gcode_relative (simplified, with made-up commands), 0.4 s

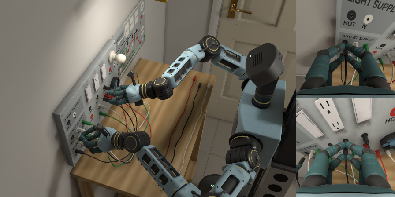R 616 134 231, 92 14 -38, 0 -94 -35, 0, tips 19 -6 131, 19 6 131, -19 9 132, -19 -9 132. L 617 353 224, 91 -7 -41, 0 -98 17, 0, tips 19 5 131, 19 -7 132, -19 -9 131, -19 9 132. Base. Camera 171 964 1169, 23 -66 -71, -94 -34 0

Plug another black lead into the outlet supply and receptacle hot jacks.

T1 G91 G1 X1.5 Y-0.2 Z-0.9 A0.0 B0.0 C0.0 S0.3
T2 G91 G1 X1.3 Y0.3 Z-1.0
